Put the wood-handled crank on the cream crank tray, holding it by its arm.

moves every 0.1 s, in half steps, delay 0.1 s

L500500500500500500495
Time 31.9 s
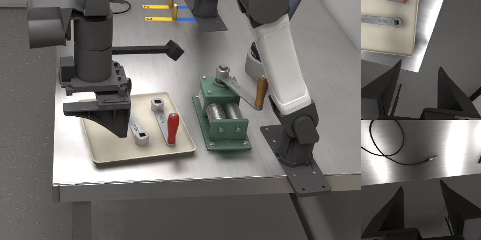C536 R451652594499600499524499403075 L487652451499600501525501403075

L506498504500504500500
L515496513500512500495
L532492525500522500500
L545484538500536502496
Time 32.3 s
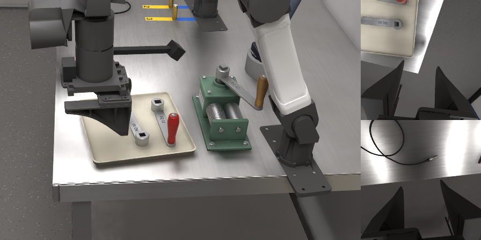C536 R451652594499600499524499403075 L489652452500600501524501403065

L559482547500546502500
L564482551500554502495
L568484553500558502500
L568486553500560502495
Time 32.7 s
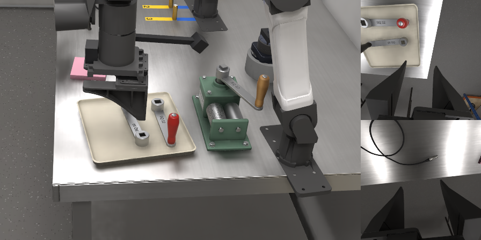C536 R451652594499600499524499403075 L499649460500600501501501400056

L568488553500560504500
L570486556500560504495
L570488556500560502500
L570488554500560502500
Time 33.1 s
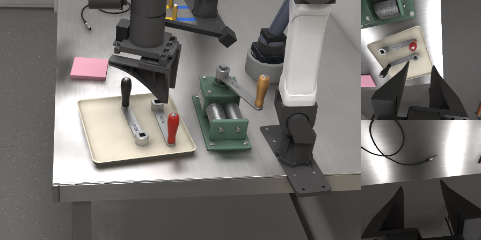C536 R451652594499600499524499403075 L510647469499600501472501404046

L572492554500558500500
L576494554500558500500
L578498556498556498500
L578500554498556498500
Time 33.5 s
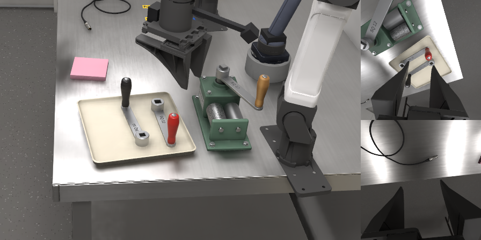C536 R451652594499600499524499403075 L519646477498600502449500414046

L578504554498556498500
L578508554498556500500
L574514552498552500500
L570522550498544500500
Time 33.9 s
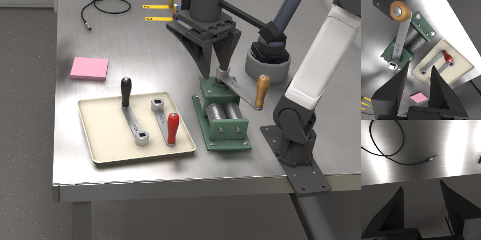C536 R451652594499600499524499403075 L531646486499600502426500432046

L555528540498532500500
L538534529
L519530519
hold
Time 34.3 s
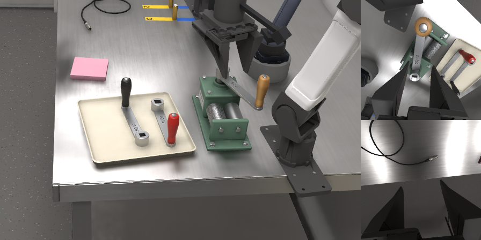C536 R451652594499600499524499403075 L540650492501600500415501448046

hold
hold
L496504502502498504493
L498514500502496504500
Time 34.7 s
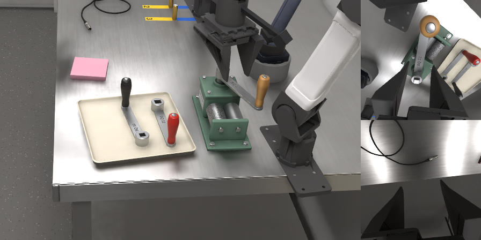C536 R451652594499600499524499403075 L540652493500600501415501447046

L502524500500494504490
L500532500500490506500
L498534504502488506500
L494528504
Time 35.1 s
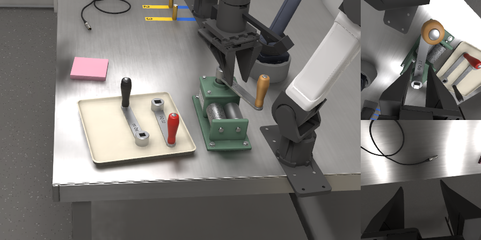C536 R451652594499600499524499403075 L541655493500600501416501446032

hold
L492508505
L494504506502496506468
hold
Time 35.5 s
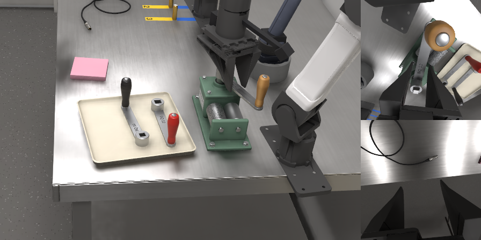C536 R451652594499600499524499403075 L541658493499600502417500444023

L496500502500498504500
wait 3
L496490500
L496480502
L494468502
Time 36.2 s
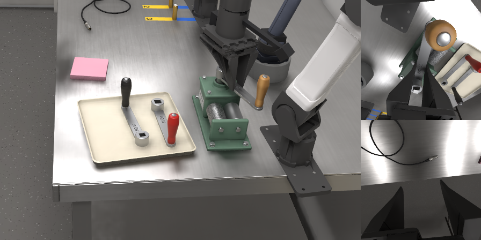C536 R451652594499600499524499403075 L541658493498600502417499444018

L494460500
L494458500
L490458499
L474464498500500502500
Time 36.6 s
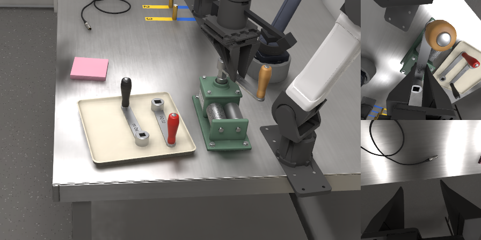C536 R451652594499600499524499403075 L541652493498600502418499443018

L452470494500502502500
L429478484496508498500
L405486479496516498500
L381490477496522498500
